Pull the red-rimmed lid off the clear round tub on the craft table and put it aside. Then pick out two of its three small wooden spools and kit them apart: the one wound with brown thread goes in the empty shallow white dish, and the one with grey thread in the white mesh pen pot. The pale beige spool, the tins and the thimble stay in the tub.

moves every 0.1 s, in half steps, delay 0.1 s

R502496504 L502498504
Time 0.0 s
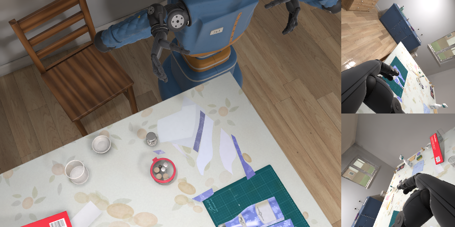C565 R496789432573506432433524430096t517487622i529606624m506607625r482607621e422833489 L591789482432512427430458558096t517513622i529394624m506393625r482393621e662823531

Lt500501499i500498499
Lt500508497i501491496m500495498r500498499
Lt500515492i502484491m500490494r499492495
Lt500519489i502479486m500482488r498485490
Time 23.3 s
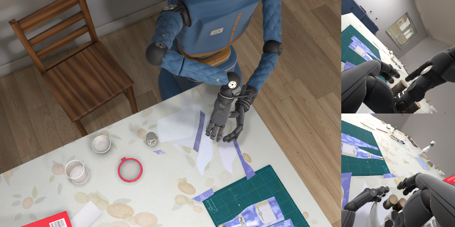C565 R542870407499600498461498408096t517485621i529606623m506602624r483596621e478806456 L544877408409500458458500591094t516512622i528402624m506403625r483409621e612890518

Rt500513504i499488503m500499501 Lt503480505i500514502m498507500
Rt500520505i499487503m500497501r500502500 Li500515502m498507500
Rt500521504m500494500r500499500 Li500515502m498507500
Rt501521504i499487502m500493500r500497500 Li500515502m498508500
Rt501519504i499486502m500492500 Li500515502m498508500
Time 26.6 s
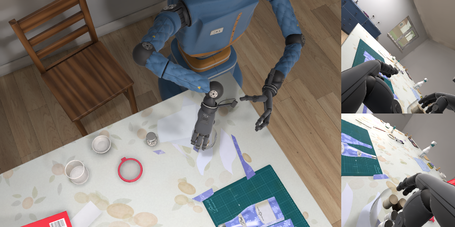C565 R522872394499600498466498406096t516488622i529601624m506602625r483594621e461812459 L577865423409500457457500591096t517521617i530389621m506384619r481384616e645889531

R420504448500492500500e458528510 L517484512i500496497
R420504448500492500500e466526508 L505492506i500496497
R423510449498492501500t502520504i500490502r499499500 Li500496497
R426518452498492501500i500490502r499499500 Li500496497
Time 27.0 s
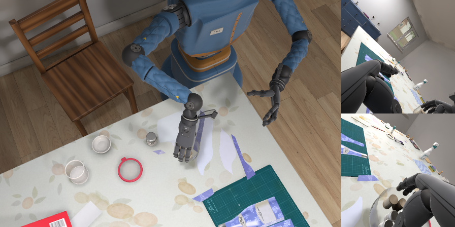C565 R504874382499600498472498404096t516488622i529601624m506602625r483595621e452818461 L580862425409500458458500591096t517521617i530389621m506384619r481384616e648887533

R433530456i500490502r499499500 L501498502i500496497
R441546463499498498500i500489502r499499500 Li500496497
R452560471t500519504i500489502r499499500 Li500496497
R462566479498500501500i500489502r499499500 Li500496497
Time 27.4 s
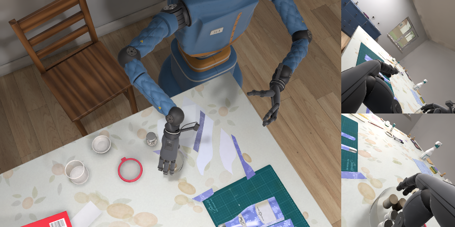C565 R490883372500600498476498403096t518488622i529601624m506602625r483595621e449824461 L580862425409500458458500591096t517521617i530389621m506384619r481384616e648887533

R472560485i500489502r499499500 Li500496497
R481546489i500489502r499499500 Li500496497
R489530496i500489502r499499500 Li500497497
R496518502i500489502r499499500 Li500497497
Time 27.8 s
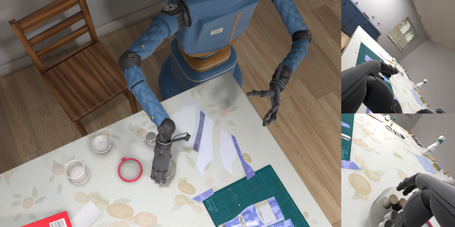C565 R484896368499600498476498403096t517488622i529601624m506602625r483595621e450828459 L580862425409500458458500591096t517521617i530389621m506384619r481384616e648887533

R499514503i500489502r499499500 Li500497497
R501512502t501515504i500492502m500495501r499499500 Li500496497
Rt501505501i500497500m500498500 Li500496497
Rt501500500i500501500m500501500r500501500 Li500496497
